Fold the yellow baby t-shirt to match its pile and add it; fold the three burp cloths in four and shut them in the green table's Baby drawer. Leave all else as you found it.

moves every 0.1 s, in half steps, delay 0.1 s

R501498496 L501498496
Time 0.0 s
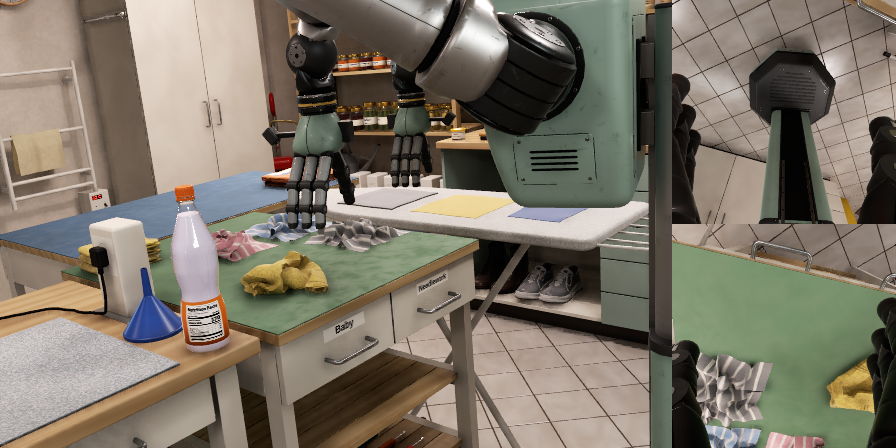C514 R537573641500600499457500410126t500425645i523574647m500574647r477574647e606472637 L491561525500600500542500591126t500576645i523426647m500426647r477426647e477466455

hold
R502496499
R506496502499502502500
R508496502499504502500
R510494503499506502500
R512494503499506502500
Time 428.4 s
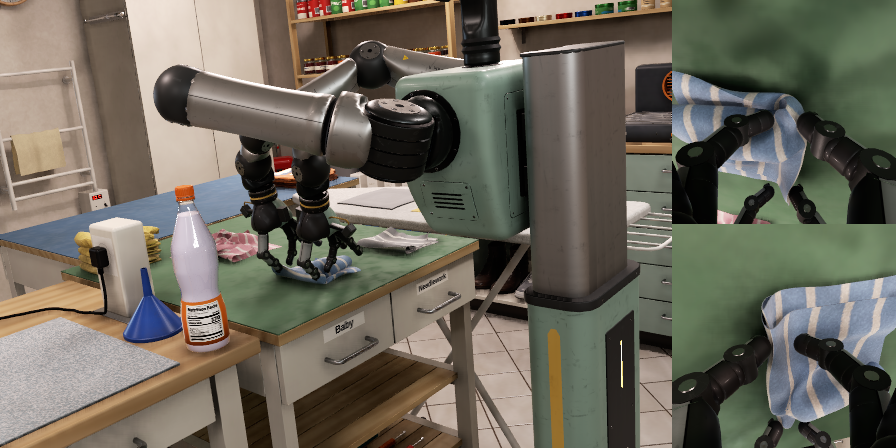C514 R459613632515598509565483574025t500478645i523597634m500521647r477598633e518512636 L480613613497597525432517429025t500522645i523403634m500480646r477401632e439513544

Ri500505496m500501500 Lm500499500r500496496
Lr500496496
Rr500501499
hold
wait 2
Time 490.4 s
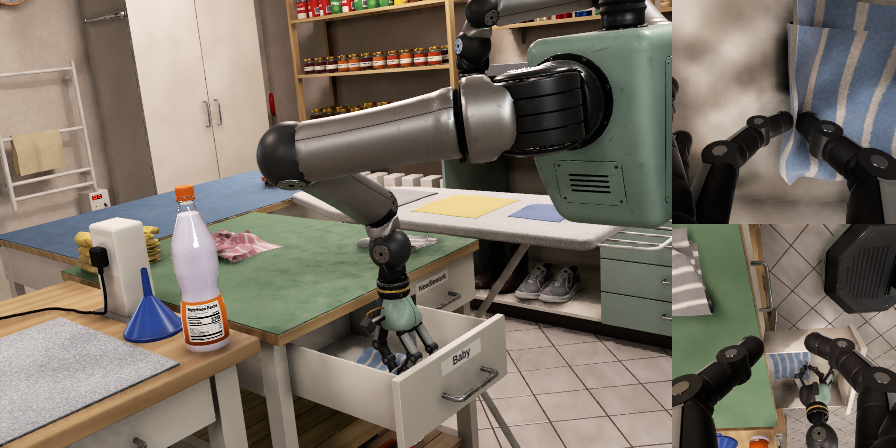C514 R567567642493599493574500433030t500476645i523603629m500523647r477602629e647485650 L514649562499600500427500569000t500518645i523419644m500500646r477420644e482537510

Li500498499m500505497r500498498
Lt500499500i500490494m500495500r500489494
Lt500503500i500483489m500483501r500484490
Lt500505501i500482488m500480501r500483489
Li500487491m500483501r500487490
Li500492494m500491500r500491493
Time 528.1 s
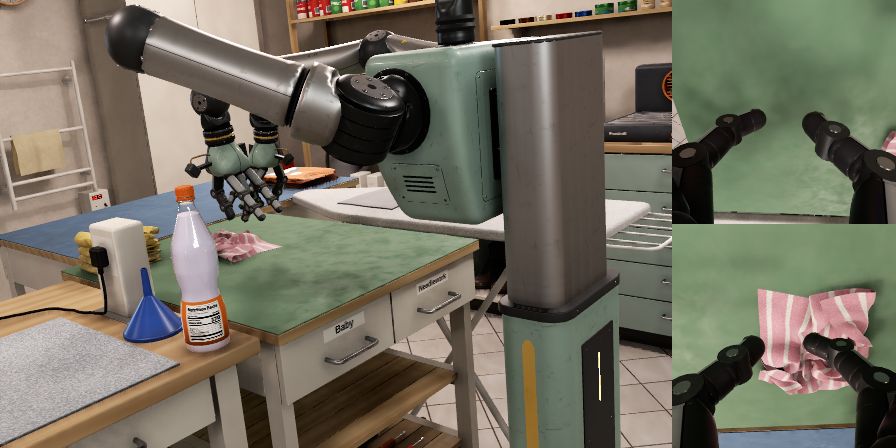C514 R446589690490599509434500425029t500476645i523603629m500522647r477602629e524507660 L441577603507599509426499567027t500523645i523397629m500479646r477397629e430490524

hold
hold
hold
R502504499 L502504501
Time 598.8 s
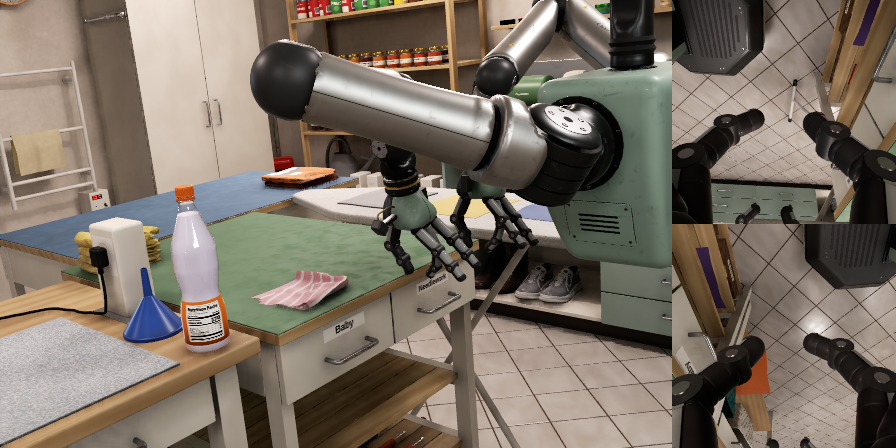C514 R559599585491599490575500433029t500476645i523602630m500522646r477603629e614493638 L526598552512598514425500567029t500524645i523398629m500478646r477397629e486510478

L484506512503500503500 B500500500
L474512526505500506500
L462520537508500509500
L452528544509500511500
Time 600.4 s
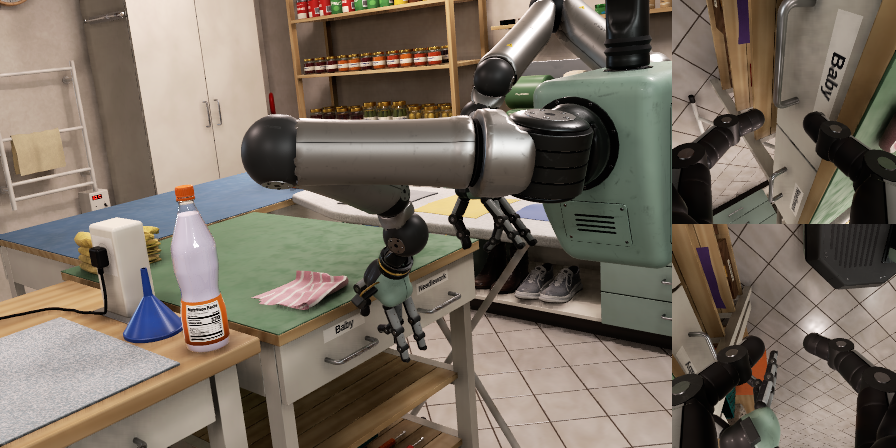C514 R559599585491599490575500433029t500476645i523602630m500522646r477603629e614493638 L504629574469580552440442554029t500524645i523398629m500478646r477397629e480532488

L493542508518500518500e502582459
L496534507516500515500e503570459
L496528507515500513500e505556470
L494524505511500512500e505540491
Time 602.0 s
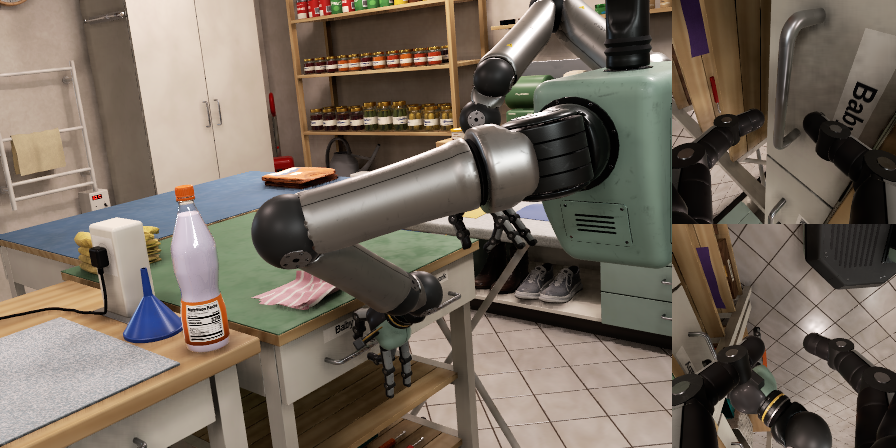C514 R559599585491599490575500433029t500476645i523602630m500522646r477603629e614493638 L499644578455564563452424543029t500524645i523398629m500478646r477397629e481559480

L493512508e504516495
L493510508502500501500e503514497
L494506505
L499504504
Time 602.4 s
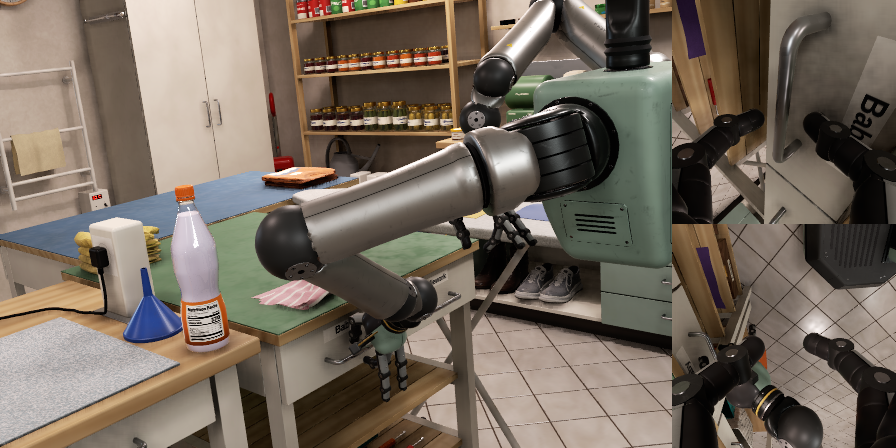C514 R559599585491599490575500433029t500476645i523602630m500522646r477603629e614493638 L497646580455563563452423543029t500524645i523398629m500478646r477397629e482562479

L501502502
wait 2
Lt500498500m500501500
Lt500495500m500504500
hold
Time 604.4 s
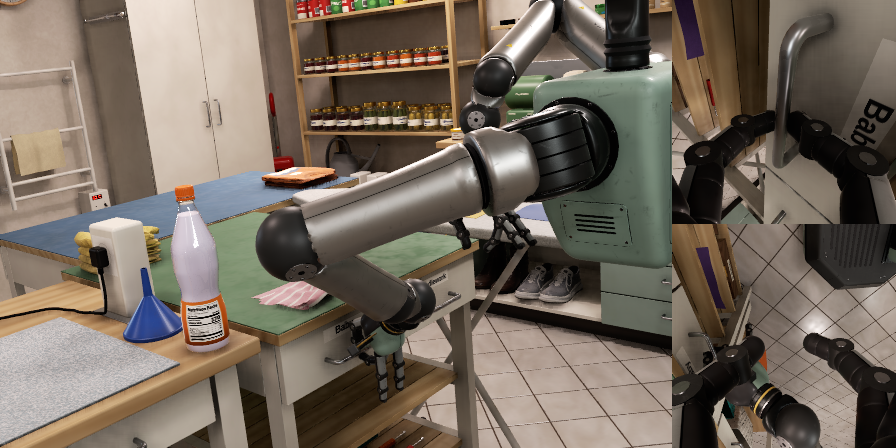C514 R559599585491599490575500433029t500476645i523602630m500522646r477603629e614493638 L496647581455563563452423543002t500509644i523401632m500490646r477402633e482562480

Li500506505r500506505
Lt500484491i500507505m500530480r500507505
Lt500487493i500507505m500529482
Lt500508505i500490491m500497502r500489491
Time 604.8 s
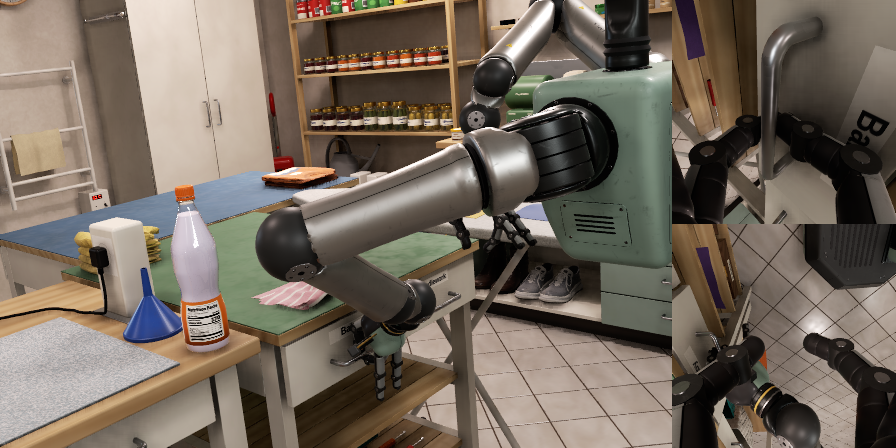C514 R559599585491599490575500433029t500476645i523602630m500522646r477603629e614493638 L496647580455563563452423543000t500501640i523409639m500493645r477409639e482562480

Lt500504504
Lt500498500i500491493m500513494r500491493
Lt500487492i500502502m500529483r500500499
Lt500480487i500506505m500537475r500506505
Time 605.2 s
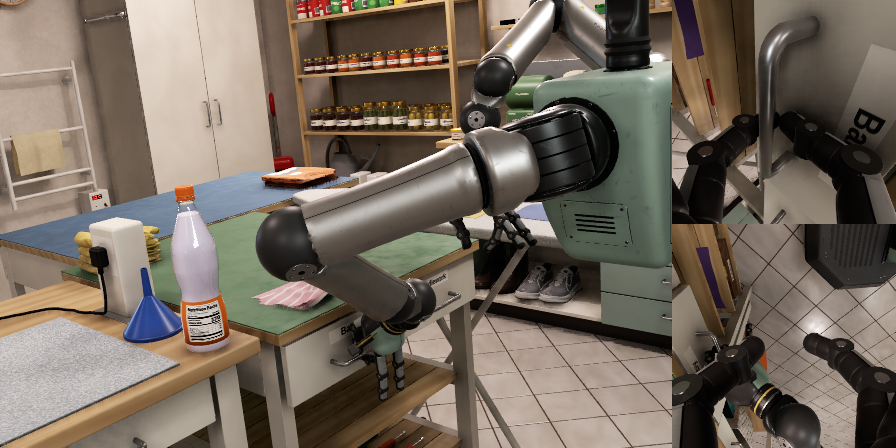C514 R559599585491599490575500433029t500476645i523602630m500522646r477603629e614493638 L496647580455563564452423543000t500505644i523399631m500491647r477399631e482562480

R496498505 L508498494t500484490m500531480r500506505
R488496511500498500500 L515498485502504499500t500491494i500506505m500523487r500506505e503506484
R480494519 L525498478503506497500t500498498i500507504m500514493r500506505e508518467
R472494525499498502500 L534498470504508495500t500504501i500507504m500503499r500508505e510522457
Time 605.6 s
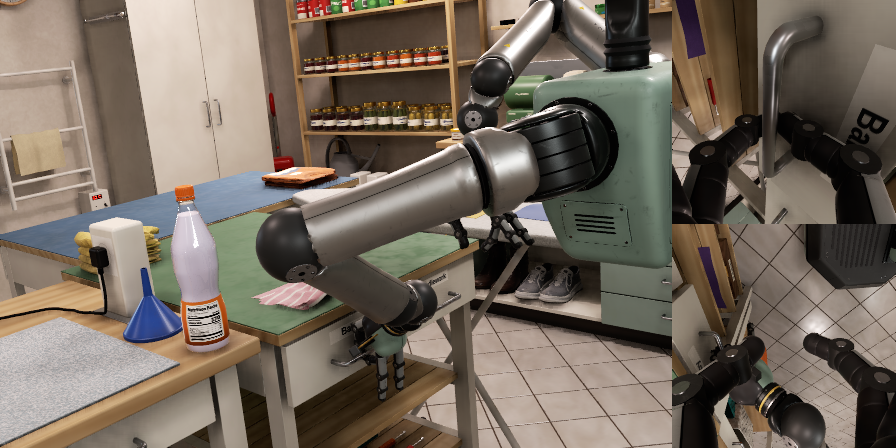C514 R556599587492599490575500434029t500476645i523602630m500522646r477603629e614494639 L498648579457563565452423543000t500503642i523407637m500493646r477406636e483564477

R467494526499496502500 L537496467506508495500t500499499i500506504m500511495r500504503e513524454
R467494526500496500500 L537496467506508495500t500488493i500506503m500524485r500501500e516524453
R466496524500496500500 L535498466506508495500t500480488i500506503m500535475r500502501e516522451
R467498522 L535496466506508495500i500504502m500534476r500500499e517518457
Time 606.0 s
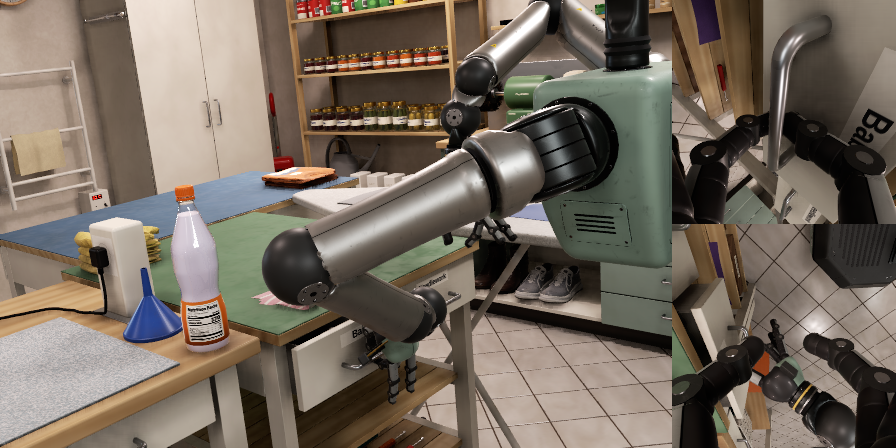C514 R550598592491599489576500436029t500476645i523602630m500522646r477603629e613494639 L504648573462562568452424543000t500505642i523413641m500493646r477410639e485568469

R463498519502498501500 L537494467505508497500i500505502r500498499e516514461
R460498516502498501500 L537494467505508497500i500504502e517512455
R460500509 L535496466506508495500t500482490i500504502m500534477e517508457
R458500507500496500500 L535496466506508495500
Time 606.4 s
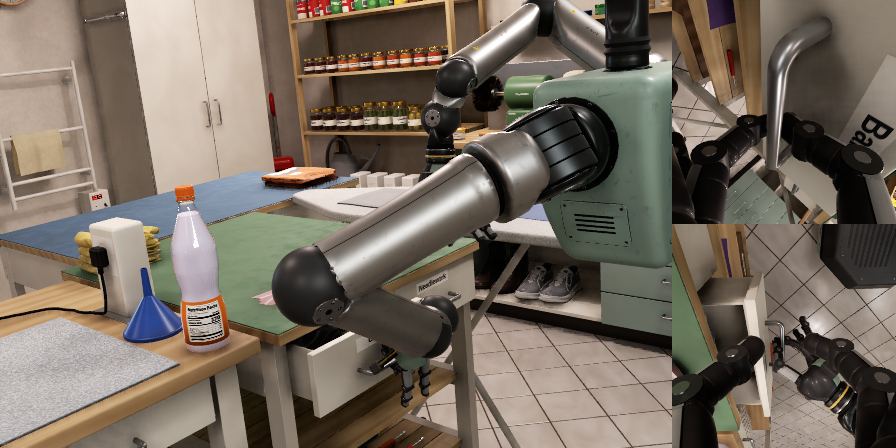C514 R540598597492599489578500437029t500476645i523602630m500522646r477603629e607495636 L512648566469561573452424543000t500503641i523420644m500493646r477413641e489572458

R457500506 L537496467506508495500m500535476r500499499
R455500504502498501500 L536496469506508495500
R454500501502498501500 L534496468506508495500e518500459
R454500501 L534496468506508495500e520500460
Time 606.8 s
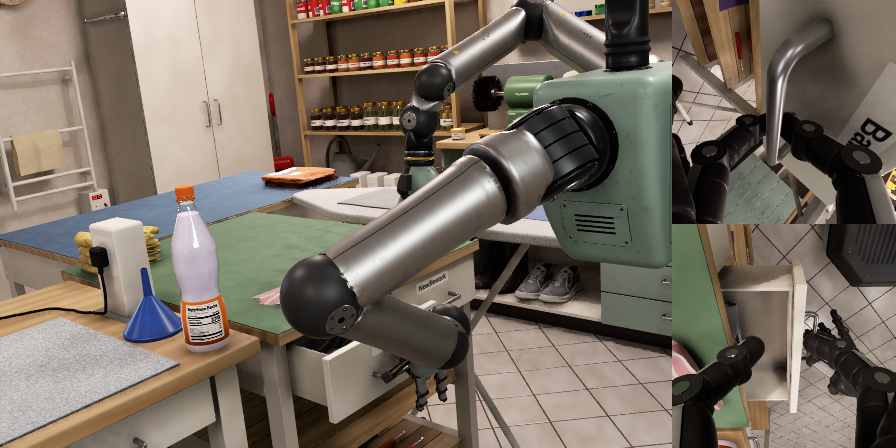C514 R529599598493599490579500439029t500476645i523602630m500522646r477603629e599497632 L519648560475559577452424543000t500503642i523422645m500492647r477414642e493573450

R454500499499496502500 L534496468505508497500
R454500499501496502500 L534498470505508497500m500536475
R456502500502498501500 L532498470506508495500
R459502498500498500500 L531496472504508495500
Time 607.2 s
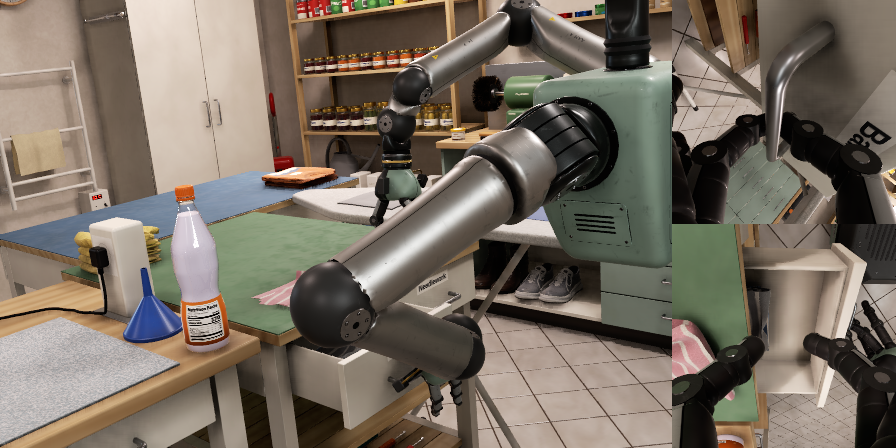C514 R520599598493599490581500441029t500476645i523602630m500522646r477603629e593498628 L525648555480557580452423543000t500502642i523422645m500492647r477415643e495573446

R459502498500498500500 L531496472503506497500e515496469
R458504500502496501500 L531496472503506497500e517496471
R461504497 L531496472503506497500e513494477
R459506497499498502500 L531496473502506499500
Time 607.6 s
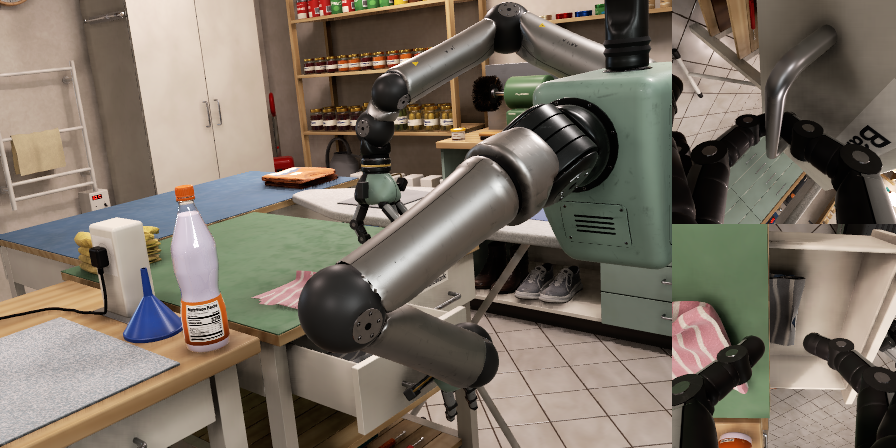C514 R509600597494599490582500443029t500476645i523602630m500522646r477603629e584502620 L531648548486555582452424543000t500502642i523422645m500492647r477415643e499572439

R459510497499498502500 L531496473502504499500
R459510497 L528496475503504497500
R460512495502496501500 L528498475503506497500
R460514493 L528496477503506497500e514492479
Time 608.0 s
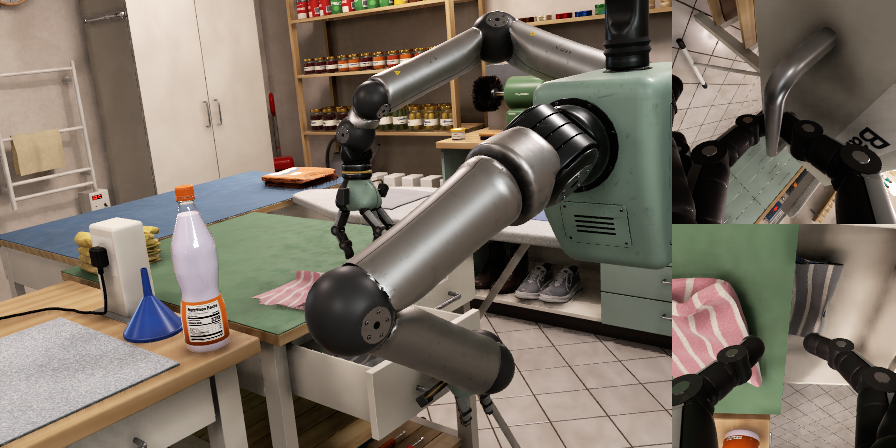C514 R499603597494599490583500444029t500476645i523602630m500522646r477603629e576506613 L537648544490553584452423543000t500502642i523422645m500492647r477415643e500571436

R461514491 L528496475503504497500e515492475
R460514493500498500500 L528496475502504499500e511494484
R463514491 L525496478502504499500
R467514492499498502500 L522496481503504497500
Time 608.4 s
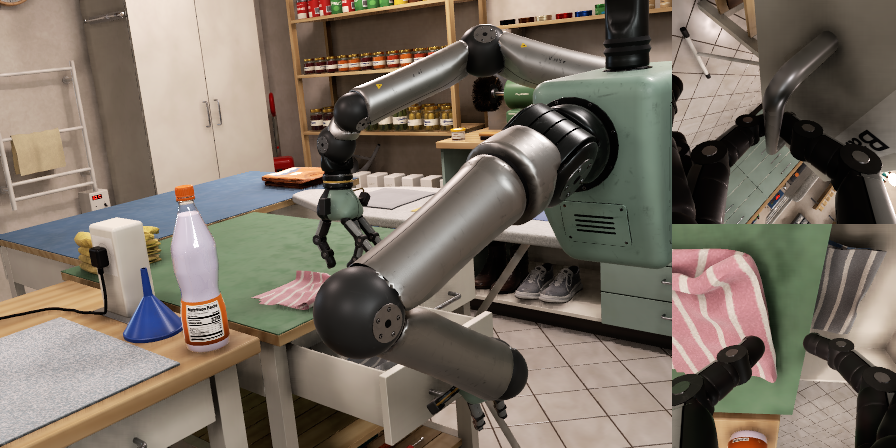C514 R490606595495599490584499446029t500476645i523602630m500522646r477603629e569513604 L542648539493552585452423543000t500502642i523422645m500492647r477415643e503570433

R473510494501498502500 L519496485502504499500
R481506494 L516496488501504498500
R491504495 L511496491
R501500498500498500500
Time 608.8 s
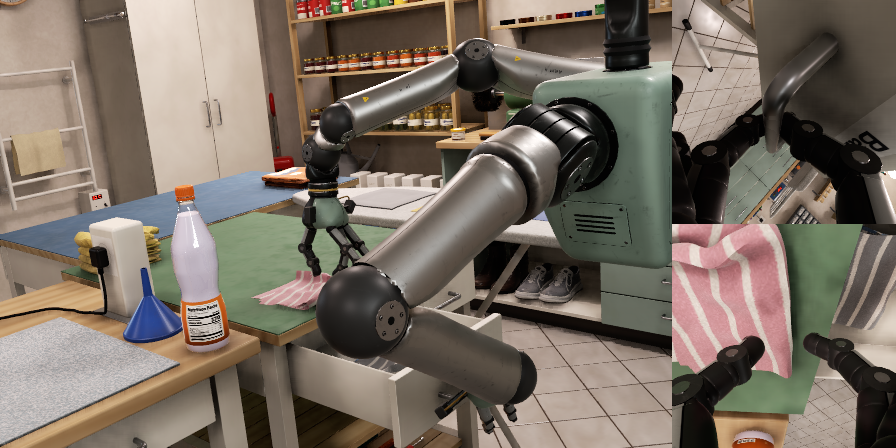C514 R484609594494599490585500447029t500476645i523602630m500522646r477603629e566517599 L545648536496551586452423543000t500502642i523422645m500492647r477415643e503570432

R504498501
hold
hold
R504504499
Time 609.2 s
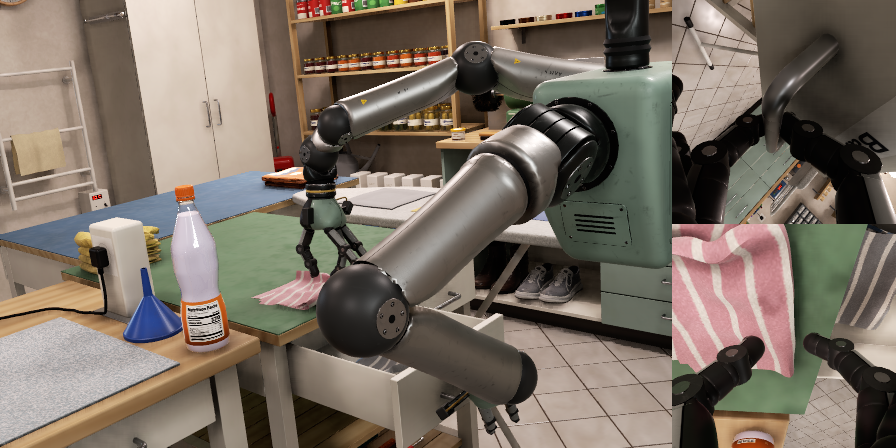C514 R483609593494599490585500448029t500476645i523602630m500522646r477603629e565517599 L545648536496551586452424543000t500502642i523422645m500492647r477415643e504569432

R506510500
R506518500499502502500
R506524500
R504524499
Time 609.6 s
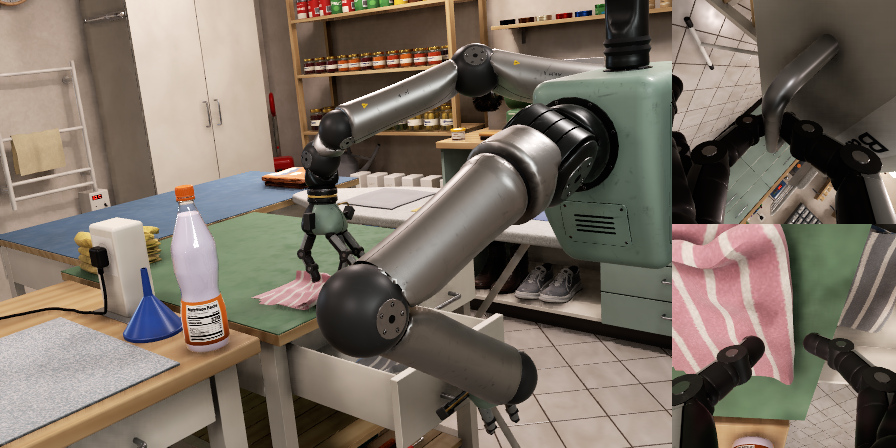C514 R484612593494599490585500447029t500476645i523602630m500522646r477603629e565518600 L545648536496551586452424543000t500502642i523422645m500492647r477415643e504569432

R504522499
R504518499
R504512499e497520503
R504506499
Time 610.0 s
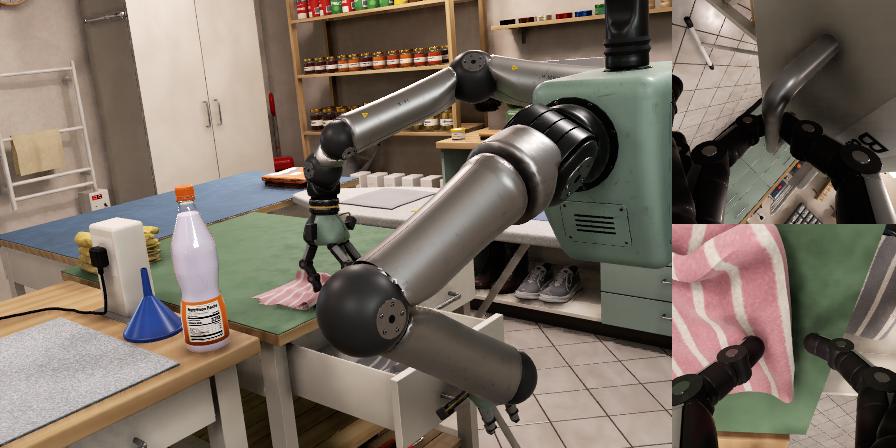C514 R484617593493599490585500447029t500476645i523602630m500522646r477603629e565522601 L545648536496551586452424543000t500502642i523422645m500492647r477415643e504570432

hold
hold
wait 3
R506496500
hold
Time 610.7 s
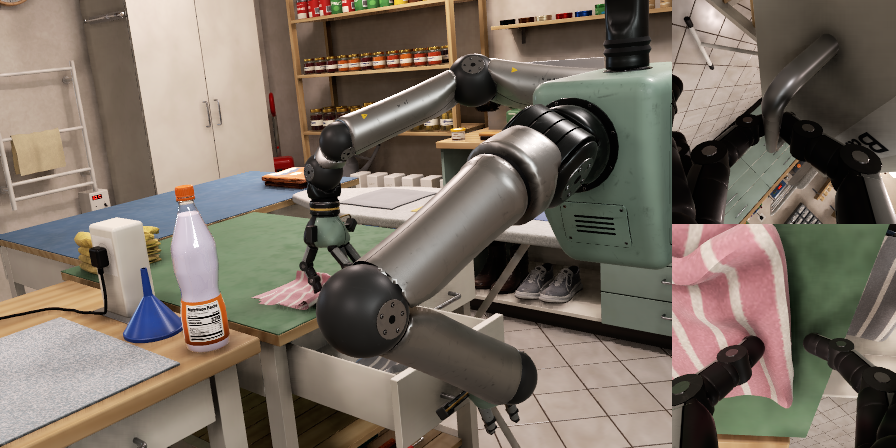C514 R484618593494599490585500447029t500476645i523602630m500522646r477603629e565523601 L545648536496551586452424543000t500502642i523422645m500492647r477415643e504570432

hold
R502498501
hold
hold
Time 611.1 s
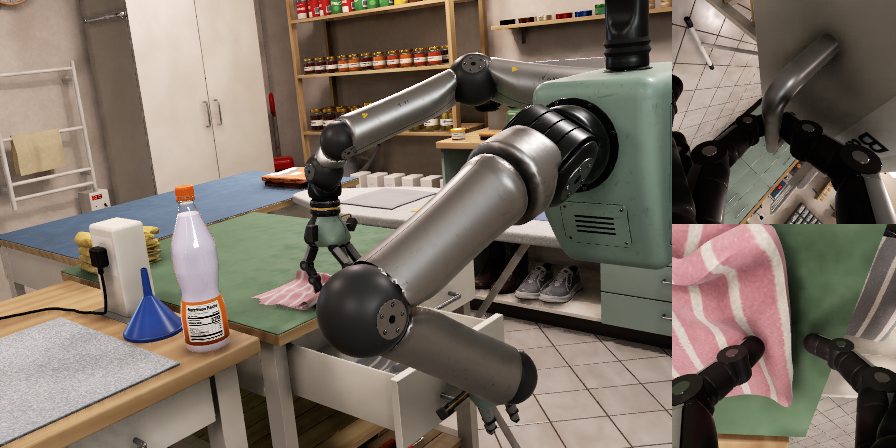C514 R484618593494599490585500447029t500476645i523602630m500522646r477603629e565523601 L545648536496551586452424543000t500502642i523422645m500492647r477415643e504570432

R504500499
R504502499
R504504499
R502506499
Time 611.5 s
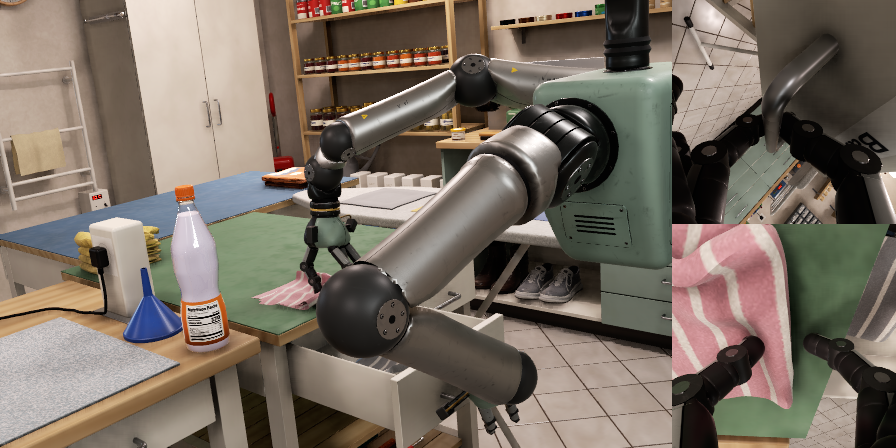C514 R484618593493599490585500447029t500476645i523602630m500522646r477603629e565523601 L545648536496551586452424543000t500502642i523422645m500492647r477415643e504570432

R502506499
R505508497
R505506497498500499500
hold
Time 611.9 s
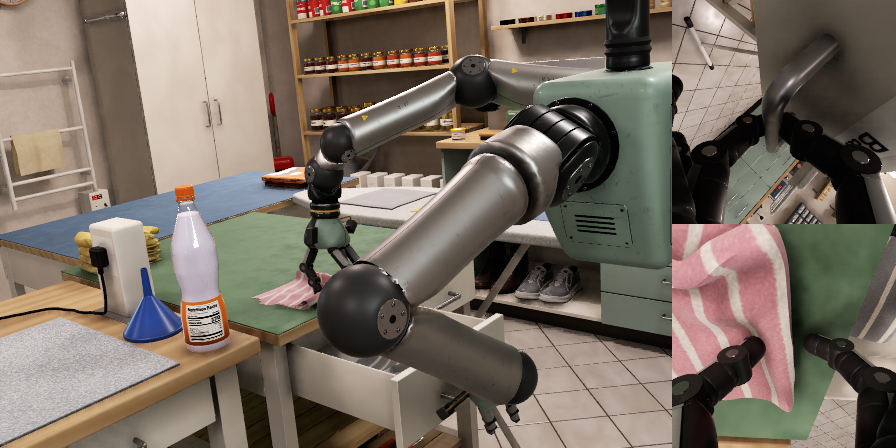C514 R484619593493599490585501447028t500477644i523602630m500522646r477603629e564524601 L545648536496551586452424543000t500502642i523422645m500492647r477415643e504570432

Rt500500501
hold
Rt500499502m500500501
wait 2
Rt500503500m500497500
R507506498t500505500m500494500
Rt500505500
R507504498t500505500m500494500
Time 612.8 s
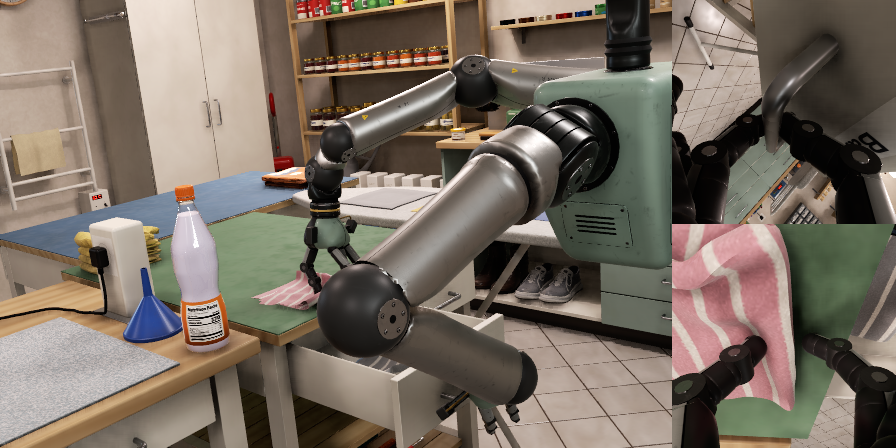C514 R484618593493599490585501447024t500478645i523602630m500520647r477603629e565524601 L545648536496551586452424543000t500502642i523422645m500492647r477415643e504570432

Rt500505500m500494500 Lt500488493i500502501m500529482r500497498
Rt500505500m500494500 Lt500493497i500503501m500521489
Rt500499500m500494499 Lt500495498i500502501m500519491
Rt500499500m500493499
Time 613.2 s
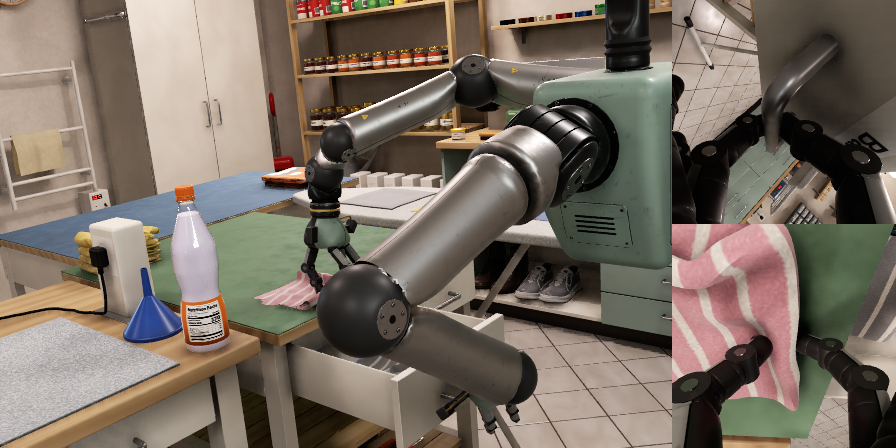C514 R484618593493599490585501447014t500483645i523602630m500515647r477603629e565523601 L545648536496551586452424543000t500503642i523424646m500492647r477415643e504569432

Rm500493499 Lt500494497i500499500
R505504497499500498500 Lr500496497
Rm500494500 Lt500493497i500499499m500520490
Rm500494499
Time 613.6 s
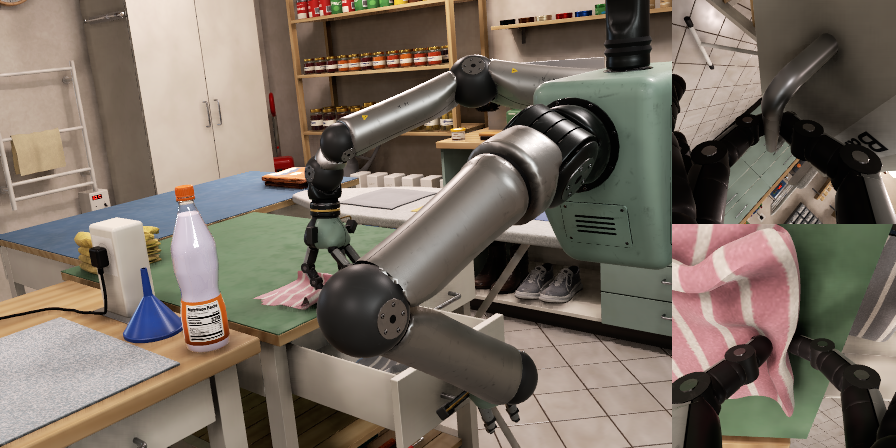C514 R484618593494599490585500447009t500482645i523602630m500509647r477603629e564524601 L545648536496551586452424543000t500503642i523423646m500491647r477416643e504569432

R504506499m500494499
Rm500494499
R504504499t500502500m500495498
Rt500507498i500498501m500488494r500496503
